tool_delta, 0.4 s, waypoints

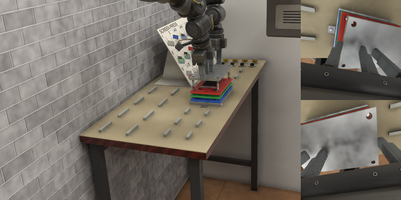R 233 443 1553, -3 100 -4, 42 5 91, 110. L 175 443 1442, 11 96 26, 41 -28 87, 37. Base. Camera 569, -3 35 94, 100 9 0

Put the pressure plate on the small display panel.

R499492492503500500499 L499510492497500500497
